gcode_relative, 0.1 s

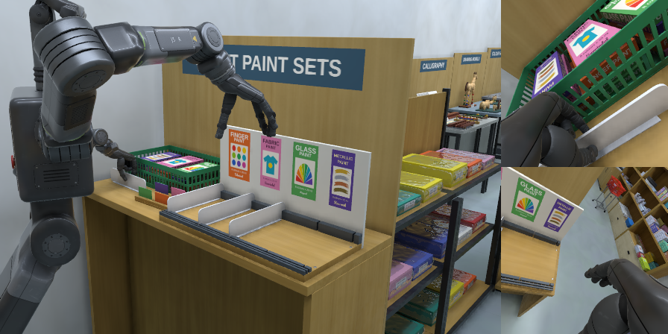R 381 -326 405, 0 0 -100, 100 0 0, 96, tips 15 -12 123, 21 106 124, 4 106 125, -13 107 122, -28 104 102. L 282 638 44, 10 4 -99, -93 -36 -11, 8, tips 15 -30 125, 15 -63 125, 6 -43 74, -10 -40 66, -21 -39 60. Base. Camera -48 -1308 613, 40 88 -26, 91 -41 2

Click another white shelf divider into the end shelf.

T2 G91 G1 X0.0 Y0.0 Z0.0 A0.0 B0.0 C0.0 S2.4
T2 M100 (thumb) 0.0 -2.9 0.0
T2 M100 (index) 0.6 2.1 0.0
